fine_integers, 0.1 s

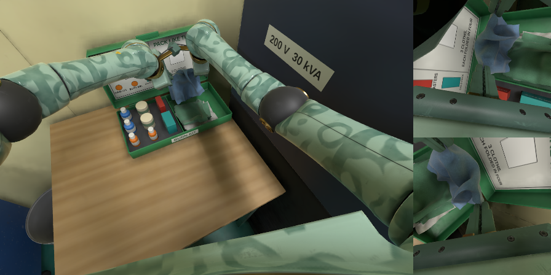R 721 -101 179, 56 1 -83, 83 -5 56, 2. L 701 8 175, 59 -30 -75, -81 -19 -56, 2. Base. Head -11 56. Camera 124 -14 617, 55 -11 -83, -20 -98 0
72103,-10062,17868,19426,18443,5977,219,70133,764,17477,-20507,18707,-10079,208,0,0,0,-1993,9804

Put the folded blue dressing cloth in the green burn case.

72674,-9966,17182,19524,18140,6235,449,70619,882,16701,-20320,18774,-10103,447,7,-2,-5,-1977,9802
